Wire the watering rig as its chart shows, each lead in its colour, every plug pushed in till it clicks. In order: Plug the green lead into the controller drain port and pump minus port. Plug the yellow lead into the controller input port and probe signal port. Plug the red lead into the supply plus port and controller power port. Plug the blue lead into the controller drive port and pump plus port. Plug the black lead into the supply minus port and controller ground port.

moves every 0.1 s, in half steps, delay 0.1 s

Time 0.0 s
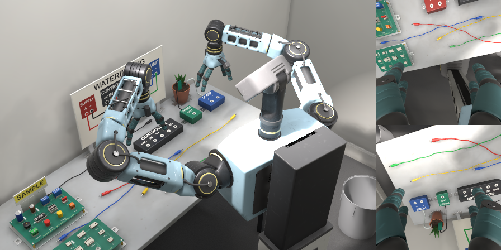C540 R519770644500600500417500444112t519434631i519566631m481566631r481434631e590728617 L459751545500600500583500556112t519566631i519434631m481434631r481566631e445715472

R501498499 L501498499
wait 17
R504502499500502500500t500501500i500499500m500499500r500501500 L503504500500502500500t500499500i500501500m500501500r500499500
R514516500500510500500t500512500i500488500m500488500r500512500 L500522506500510500500t500488500i500512500m500512500r500488500
R527534502500524500500 L496544516500522500500t500488500r500488500e484524515
R541558504500546500500t500511499i500489499m500489499r500511499 L489576528500546500500t500489500i500511500m500511500r500489500
R554574506500568500500t500511499i500490499m500490499r500510499 L484602538500570500500t500489500i500511500m500511500r500489500
R561584507500586500500t500512496i500489498m500489498r500511498 L481620544501590501500t500489497i500511499m500511499r500489499
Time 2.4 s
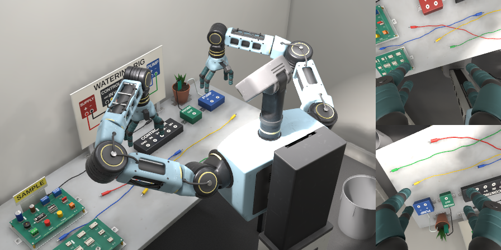C540 R523775644500600500411500455091t519447631i519554631m481554631r481446631e594730618 L458758547500600499589500546092t519554631i519445631m481445631r481555631e443718474

R562584509500596500500t500513489i500488492m500488492r500512492e558526507 L480624545501604501500t500489491i500511494m500511494r500489494
R561582507499602501500t500517483i500485486m500485486r500515486e555526505 L479624544503610500500t500485484i500512488m500512488r500488488
R559580506499604501500t500514485i500484483m500484483r500516483e552524502 L479622544503612500500t500485484i500516483m500516483r500484483
R559582506500604500500t500510489i500487486m500487486r500513486e552526499 L479624544503614500500t500489488i500514485m500514485r500486485
R561586505500602500500t500508494i500491490m500491490r500509490e547530499 L480626545503612500500t500491493i500510489m500510489r500490489
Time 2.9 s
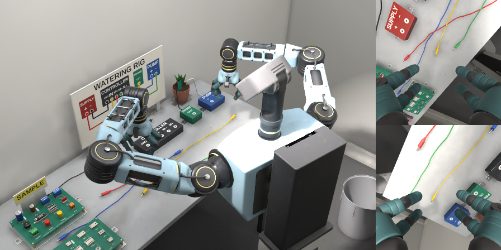C540 R536795646500600500404500529043t519472613i519531617m481531617r481469617e609737620 L453786558501600499595499467046t519530614i519467618m481467618r481533618e438727484

R562588506500596500500t500509497i500492494m500492494r500508494e547528496 L479628547503606500500t500492496i500508493m500508493r500492493
R562588506500588500500t500503499i500492497m500492497r500508497 L477626545503592500500i500508496m500508496r500492496
R557578506500564500500t500504500i500497499m500497499r500503499 L481608538503568503500t500495499i500507498m500507498r500493498e498530558
R545562503500540500500t500502499i500497499m500497499r500503499 L484584530503542503500t500492496i500508495m500508495r500492495
R530538502t500508496i500490494m500490494r500510494 L491550517t500498500i500503500m500503500r500497500
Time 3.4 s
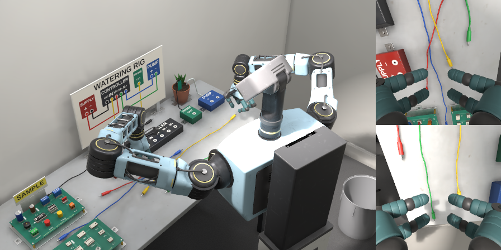C540 R547812648500600500437500578025t519480609i519521609m481521609r481479609e617742619 L448810567501600499557499418025t519520609i519479609m481479609r481521609e437733495

R516516499500508500500t500503498i500496498m500496498r500504498 L496524507503508500500t500495497i500509495m500509495r500491495
Rt500506497i500490495m500490495r500510495 Lt500503502i500499502m500499502r500501502
Rt500496502i500503503m500503503r500497503
Rt500496503
hold
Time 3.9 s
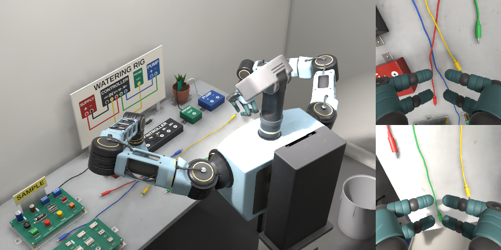C540 R551816648500600500444500583011t519486606i519513605m481513605r481487605e620743619 L447816569500600500549500413018t519517608i519483608m481484608r481516608e437735498

hold
hold
hold
L501496499
hold
hold
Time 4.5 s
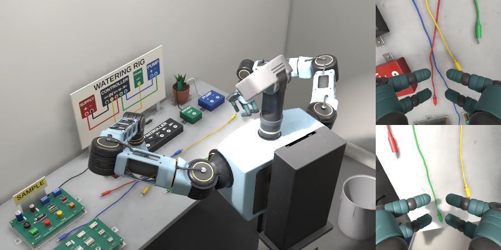C540 R551816648500600500444500583020t519482609i519518609m481518609r481482609e620743619 L447816569500600500549500413021t519519609i519482609m481482609r481518609e437735498

hold
L500500497
B498493505
B493481513
B489468522
B486457529
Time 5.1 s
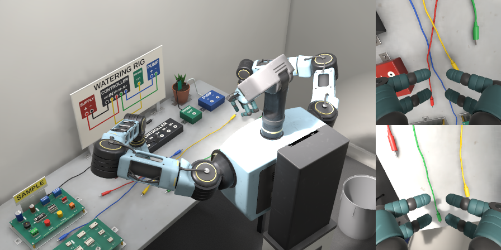C540 R551816649501600500442500581020t519482609i519518609m481518609r481482609e621743621 L450817567501600500552500414021t519519609i519482609m481482609r481518609e441735496

B484448534
R503500500 B482444537
B481443538
B482445537
B484450534
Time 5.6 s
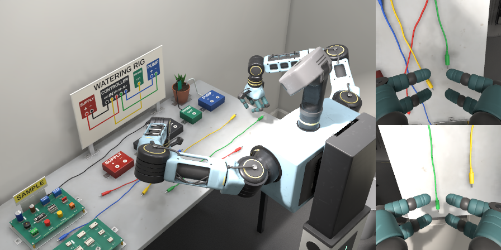C540 R563816656500600500432500573020t519482609i519518609m481518609r481482609e634743636 L473816562500600500563500422021t519519609i519482609m481482609r481518609e471735490

B487458529
B490469521
B494483512
hold
hold
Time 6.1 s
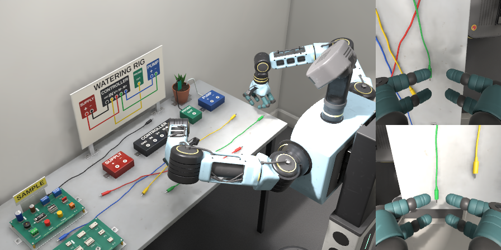C540 R568817661500600500426500567020t519482609i519518609m481518609r481482609e641743648 L486816560500600500569500427021t519519609i519482609m481482609r481518609e493735487

hold
hold
hold
hold
hold
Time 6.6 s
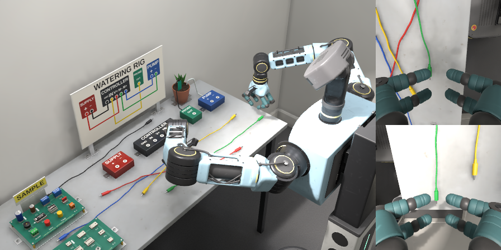C540 R567816661500600500426500567020t519482609i519518609m481518609r481482609e641743648 L485816559500600500569500427021t519519609i519482609m481482609r481518609e492734487

hold
R501520497 L487522505
R502542499 L476544514
R503560501 L466560520
R503562501 L464562522e494544536
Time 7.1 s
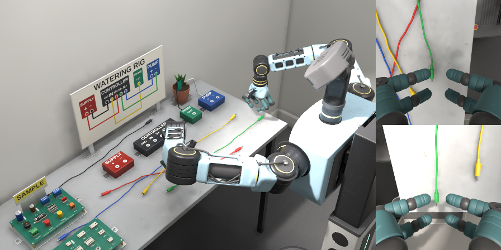C540 R567820661500600500426500567020t519482609i519518609m481518609r481482609e640744648 L483820561500600500569500427021t519519609i519482609m481482609r481518609e492736489

R502544499 L475544513e495536524
L489524504e497524511
L497506499
hold
hold
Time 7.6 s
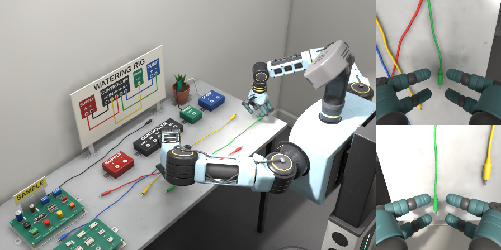C540 R567828661500600500426500567020t519482609i519518609m481518609r481482609e639747649 L479828563500600500569500427021t519519609i519482609m481482609r481518609e491742494

hold
R505512497 L502512496
R510524497 L503526493
R510538497500502500500 L505538492
R508544498 L505544492
R505542497 L503542493
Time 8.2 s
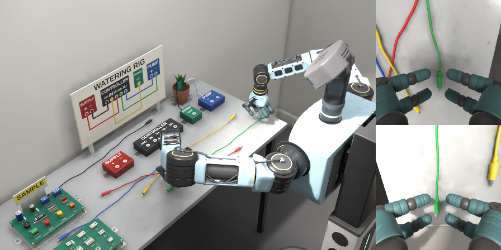C540 R568831660500600500426500567020t519482609i519518609m481518609r481482609e639749649 L479831563500600500569500427021t519519609i519482609m481482609r481518609e491743494

R503532498 L502532496
R502520499 L503520498
R502508499 L502508499
hold
hold
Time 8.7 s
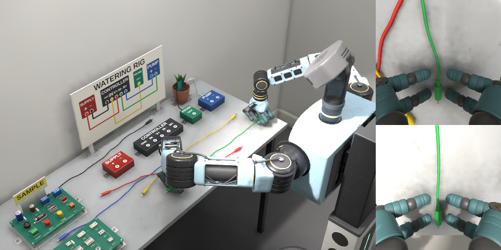C540 R569838660500600500426500568020t519482609i519518609m481518609r481482609e638751648 L479838562500600500569500427021t519519609i519482609m481482609r481518609e491746495

hold
R501502497 L502502499
R501504497 L502504499
R502506499 L502506499
R502506499 L502508499
R502508499 L502508499
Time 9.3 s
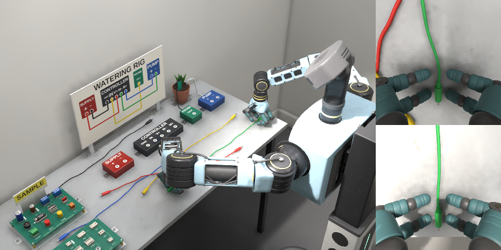C540 R569839660500600500426500568020t519482609i519518609m481518609r481482609e638752648 L479838562500600500569500427021t519519609i519482609m481482609r481518609e491747495

R502498499 L502498499
hold
hold
Rt500499500
hold
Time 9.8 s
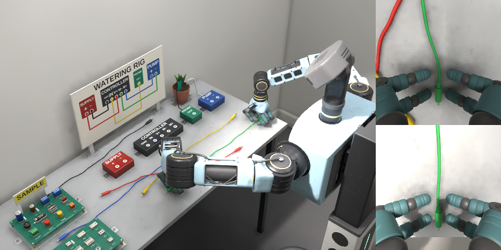C540 R569839660500600500426500568021t519481609i519518609m481518609r481482609e638752648 L479838562500600500569500427021t519519609i519481609m481482609r481518609e491747495

hold
R499498498 L501500497501498502500
Rt500505500i500495500m500495500r500505500 Lt500495500i500505500m500505500r500495500
hold
Rt500505500i500495500m500495500r500505500 Lt500495500i500505500m500505500r500495500
Rt500505500i500495500m500495500r500505500 Lt500495500i500505500m500505500r500495500
Rt500505500i500495500m500495500r500505500 Lt500495500i500505500m500505500r500495500
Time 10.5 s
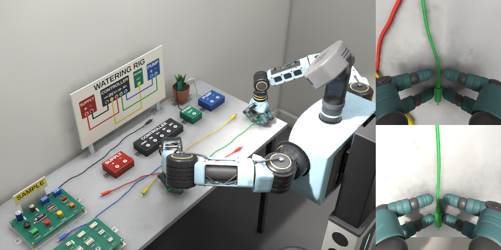C540 R569838660500600500426500568012t519486609i519514609m481514609r481486609e638752648 L479838562500600500569501428012t519514609i519486609m481486609r481514609e491747495

Rt500505500i500495500m500498500r500500501 Lt500495500i500505500m500501500r500499500
Rt500505500i500495500m500501500r500499500 Lt500495500i500505500m500499500r500501500
Rt500505500i500495500 Lt500495500i500505500
Rt500505500i500495500 Lt500495500i500505500
Rt500505500i500495500 Lt500494500i500506500
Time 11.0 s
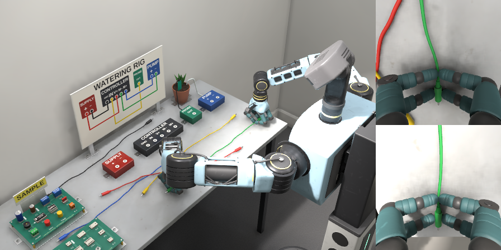C540 R569838660500600500426500568000t519493610i519508609m481513609r481487610e638752648 L479838562499600500569501428000t519507610i519492610m481487610r481513609e491747495

Rt500502499i500496499 Lt500496496i500507495m500507496r500493496
Rt500509492i500487489m500488491r500512491 Lt500488488i500518482m500519485r500482485
Rt500515484i500478476m500478480r500522480 Lt500483480i500525469m500525474r500476474
Rt500519478i500475466m500475471r500525471 Lt500483481r500477476
Rt500517481i500476470m500478477r500522476 Lt500484483i500523474m500521479r500479479
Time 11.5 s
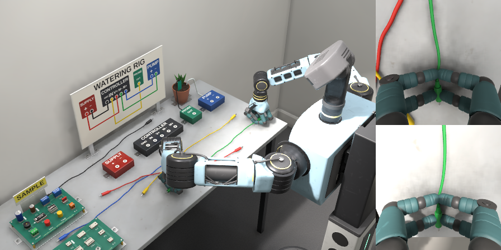C540 R569838660500600500426500568000t519495609i519506609m481509607r481491607e638752648 L479838562500600500569501428000t519505609i519493609m481491607r481509607e491747495

Rm500478476 Lt500484484
Rt500517481r500522475 Li500523474m500521478r500479478
R502486499i500476470m500478475 L504486502t500484483i500523473
R503460501499502503500 L509462507501498497500i500523472m500522477r500478477
R501422506491514512500 L515426517508490490500t500483482i500524472m500522476r500478476
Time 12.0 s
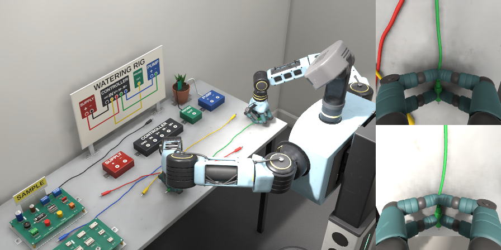C540 R569837660500600500426500568000t519495609i519506609m481509607r481491607e638752648 L479837562499600500569501428000t519505609i519494609m481491607r481509607e491747495

R498388513479530524500 L518390531519480482500i500524471r500478475
R491374524467544538500 L513374548531472474500m500523475e502470468
R477376539462556550500 L504378565539470468500t500483481i500524470m500523474r500477474
R463394555463562559500 L491396582545470466500
R449414567469566565500 L478416592549472466500m500523473
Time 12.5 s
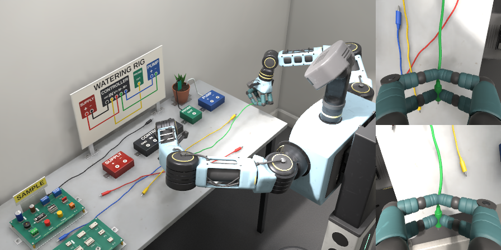C540 R566815665475596486447499585000t519495609i519505609m481509607r481491607e649748648 L482815572513597519580501440000t519505609i519495609m481491607r481509608e491741489

R441432573474566569500 L471434599551474468500t500482481r500477473
R436446576480568572500e533510492 L465448602554474470500
R435458571488566574500 L467458606557470471500
R435466567494566576500 L470466606561464473500
R438474556501562576500 L478474604564454478500
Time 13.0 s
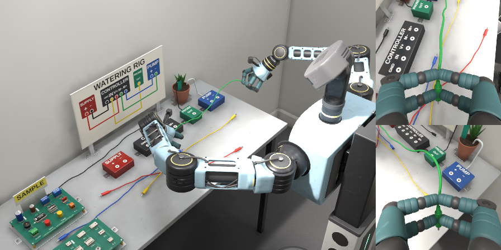C540 R551802680427568495493499600000t519495609i519505609m481509607r481491607e657750646 L476802594527578557591500457000t519505609i519495609m481491607r481509608e491746492

R444482543507558575500 L486482597567444483500e503546493
R452490529513552569500 L495488589566434489500e503534493
R462498518514544559500 L508494579561428494500e500494516
R466502513514534547500 L518500573560426499500e500454558
R466506513513524537500 L520504572560424506500e507454598
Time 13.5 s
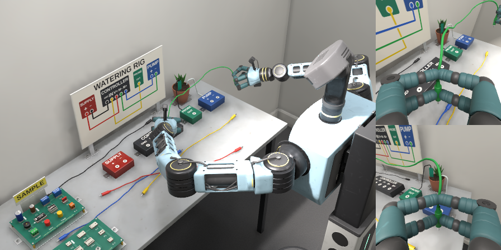C540 R539798688408526529530499595000t519495608i519505609m481509607r481491607e659759645 L474798616500543590600501500000t519505609i519495609m481491607r481509608e491753494

R458514516510514529500 L507516566553426510500
R450528518508508521500 L491532563541440515500
R445544521506506518500 L484544563532456514500e537586601
R442552520505504513500 L483550561526470512500
R445556517504500511500 L484556551520482509500
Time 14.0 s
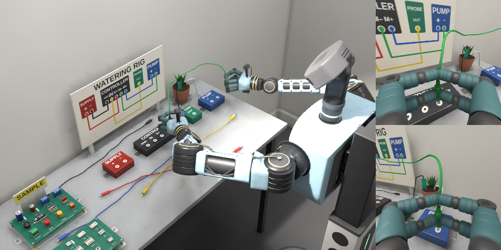C540 R530803693408507538538500592000t519495608i519505609m481509607r481491607e649777641 L472802631459510590591501541000t519505609i519495609m481491607r481509608e495754514

R456550512504498507500 L486552539
R473532505 L492536521507496503500
R488514500 L498518508
hold
hold
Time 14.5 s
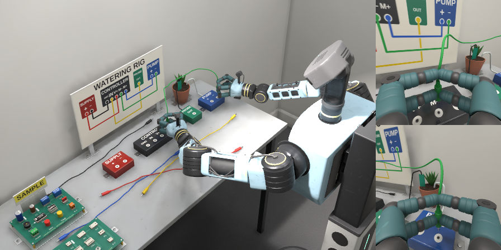C540 R522810695407503538538500593000t519495608i519505609m481509607r481491607e636779641 L470810638453502588588500547000t519505609i519495609m481491607r481509608e502767525

hold
hold
hold
hold
R500496496 L500500496
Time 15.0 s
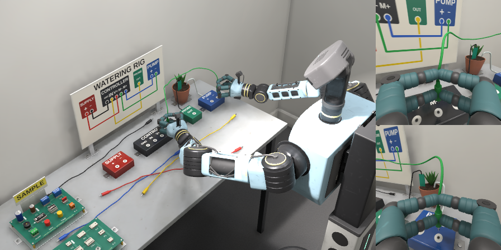C540 R522811695407503538538500593000t519495608i519505609m481509607r481491607e636779641 L470811638453502588588500547000t519505609i519495609m481491607r481509608e502767525

hold
hold
L501498497
hold
hold
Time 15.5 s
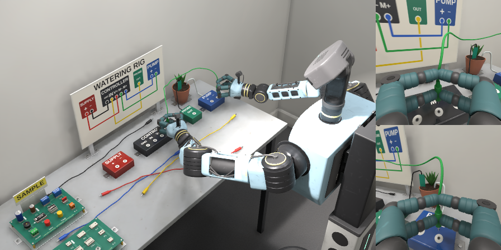C540 R522810695407503538538500593000t519495608i519505609m481509607r481491607e636779641 L470811638453502588588500547000t519505609i519495609m481491607r481509608e502767525

hold
hold
hold
hold
R502510496 L502512496
R504522495 L503524493
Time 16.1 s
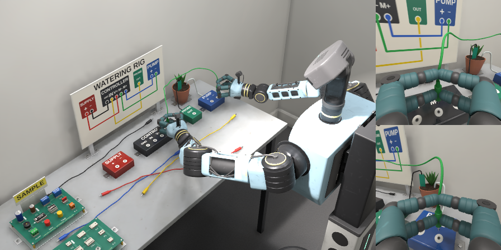C540 R522810695407503538538500593000t519495608i519505609m481509607r481491607e636779641 L470811638453502588588500547000t519505609i519495609m481491607r481509608e502767525

R502526496 L501528495
R501520497 L502520496
R500514496 L501516497
R500512496 L503512498
R502514496 L501514497
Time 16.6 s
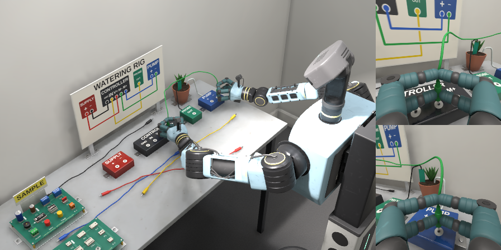C540 R522815695407503538538499593000t519495608i519505609m481509607r481491607e634781640 L470816638453502588588500547000t519505609i519495609m481491607r481509608e504771526

R501516497 L501516497
R501520497 L501520497
R500522496 L501524497e515512514
R500524496 L501526497
R501526497 L501528497
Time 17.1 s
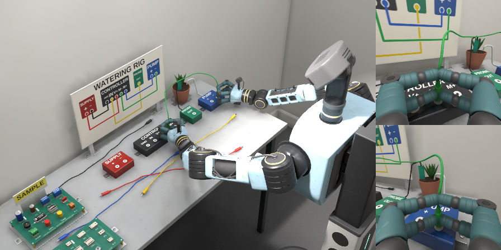C540 R523818695407502538538499593000t519495608i519505609m481509607r481491607e632782639 L470819638453502588588500547000t519505609i519495609m481491608r481509608e506773527

R499522498m500477474 L499524498
Rr500522475
R499510498 L499514498i500524469
R499504498 L501508497
R499502498 L501504497
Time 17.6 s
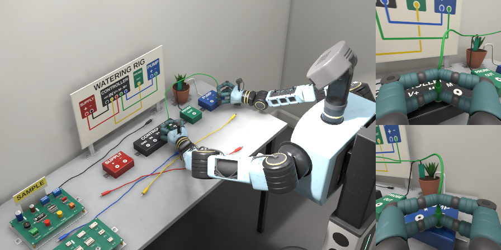C540 R523819695407502538538499593000t519495608i519505609m481509607r481491607e630782639 L470820638453502588588500547000t519505609i519495609m481491608r481509608e508774529

R499498498 L500502496
L500500496
hold
hold
hold
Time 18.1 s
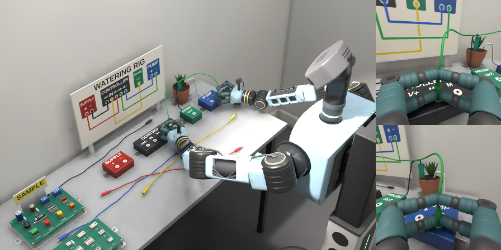C540 R523819695407503538538500593000t519495608i519505609m481509607r481491607e632782639 L470820638453503588588500547000t519505609i519495609m481491608r481509608e507773528

R501498497500500500500 L501498497
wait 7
Rt500517482i500476471m500478475r500522475 Lt500483482i500523470m500523474r500478474
Rt500510488i500483481m500483483r500516484 L501500497t500489488i500517480m500517483r500483483
R498500497501500502500t500498497i500498495m500496496r500503496 L500502496t500502496i500502494m500504495r500497495
Rt500489500i500510500m500507501r500493501 Lt500511500i500490500m500493501r500507501
Rt500488502i500512501m500508502r500491502 Lt500512502i500488501m500492502r500509502
Rt500490502i500511502m500509502r500491503 L499502498i500489502m500491503r500509503
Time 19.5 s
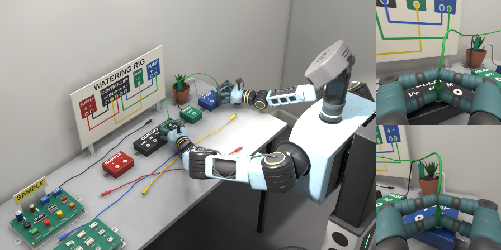C540 R523819695407503538538500593000t519491607i519507607m481510607r481490607e632782639 L470820637453502588588500547000t519509607i519493607m481490607r481510607e506773528

Rt500496501i500505501m500505502r500495502 Lt500504501i500495501m500496501r500505501
R502496496t500499500m500501500r500499500 Lr500501500
Rt500501500m500499500r500501500 Lt500499500
Lt500499500
hold
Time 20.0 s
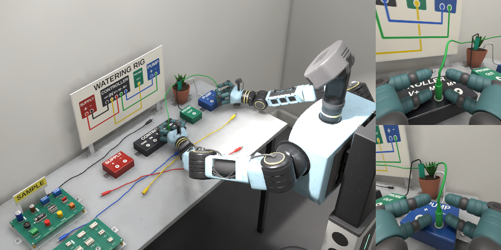C540 R522819695407503538538500593018t519482609i519517609m481518609r481482609e632782639 L470820638453502588588500547018t519517609i519483609m481483609r481518609e507773528

R501496497
R506494494t500498500i500502500m500502500r500498500 L503496493t500502500i500498500m500499500r500501500
R523486488 L511490479
R547474477t500499500 L520478460497504499500
R570452461499500498500 L528456437488514496500
R580432450498498492500 L529438424479524492500e431412404
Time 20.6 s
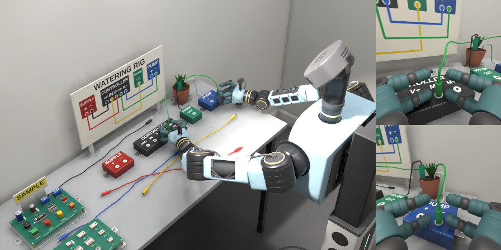C540 R526818694408503538538500593021t519481609i519519609m481519609r481481609e637782639 L471819635453503588588500547021t519518609i519481609m481482609r481518609e504772525

R563440449494494482500 L520442425475530489500
R536458451491486473500e565456508 L509458434472530489500
R512476451489482467500e530424526 L498474443473528490500
R505486453487480463500 L492482447472528491500
R507492456489478458500 L487486443469528491500
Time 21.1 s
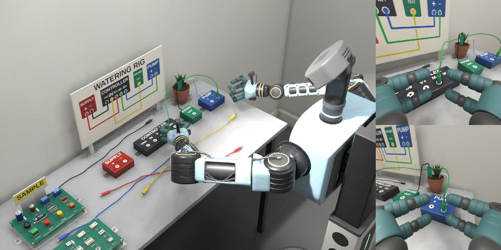C540 R537809685407517533533499594021t519482609i519519609m481519609r481481609e656775641 L475810621471521593595501530021t519519609i519481609m481482609r481518609e493755506

R511496463488472453500 L483488436463530492500
R512496470488468449500 L480490431458532492500
R510500473491458442500e454404516 L473494423449536496500
R507502473496448435500e439430511 L466496411438540497500
R504508472502440429500 L460498402431540502500
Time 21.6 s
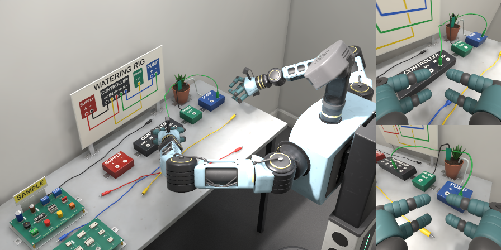C540 R537809676413549511512499599021t519482609i519519609m481519609r481481609e651750647 L472808608493547588600501508021t519519609i519481609m481482609r481518609e491749492

R503510470506434429500 L460498398426538505500
R500514469513432432500 L461500395423536508500
R498518469519430435500 L461504395423536511500
R496522470526430438500 L459514392423534516500e504460549
R496528470532430441500 L458526390423534520500e505472551
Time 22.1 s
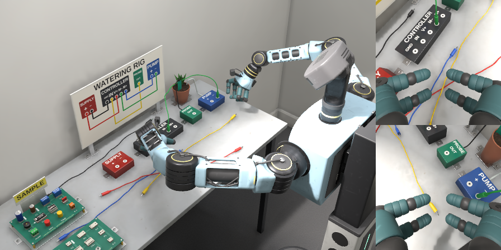C540 R539813669449584482465499594021t519482609i519519609m481519609r481481609e633742648 L464810587510584553598501480021t519519609i519481609m481482609r481518609e491742491

R496534470539432444500 L460544394430534523500
R497542472542434449500 L465560402437532523500
R497546476538446459500 L472566421453524519500
R498548480531460470500e441524475 L480562442469516514500
R501538486520478483500 L487544463482508509500
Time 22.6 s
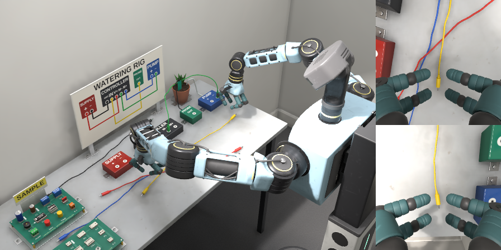C540 R539821664492599492425499566021t519482609i519519609m481519609r481481609e611740642 L456820566504600508590500457021t519519609i519481609m481482609r481518609e492740498

R501522490 L496522481491504505500
hold
R502502499502498499500
hold
hold
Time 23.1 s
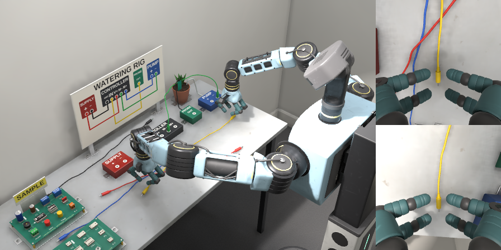C540 R539826662500600500419500558021t519482609i519519609m481519609r481481609e608743641 L455826561500600500589500454021t519519609i519481609m481482609r481518609e492742500

R502498499
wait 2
L504498500
R504500500
hold
L503498501
hold
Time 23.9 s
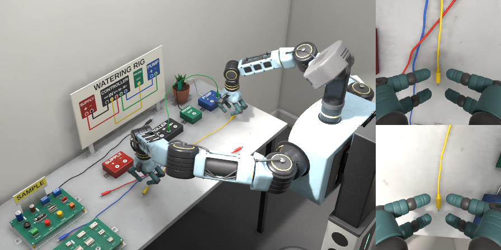C540 R539826662500600500418500558021t519482609i519519609m481519609r481481609e608743641 L455826561500600500589500454021t519519609i519481609m481482609r481518609e492742500

R502498499
hold
R502502499 L502502499
R502518499 L502518499
R503536501501502502500 L501534497
R503552501 L501550497
R503556501 L502556499
